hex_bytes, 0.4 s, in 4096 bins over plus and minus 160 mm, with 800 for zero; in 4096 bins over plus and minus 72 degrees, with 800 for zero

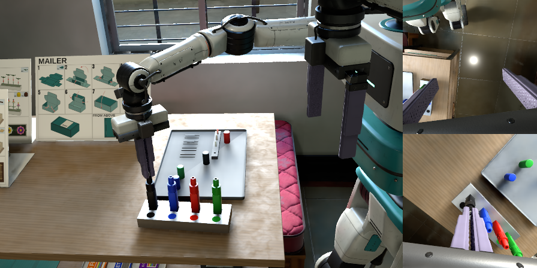R -181 660 952, 0 100 -1, 88 0 47, 4. L 188 391 661, 0 100 0, 16 0 -99, 128. Base. Camera 1591, -3 51 86, 100 7 0

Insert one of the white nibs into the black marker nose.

7FE7FF7FB800800800DB3800800800800800800000800800800
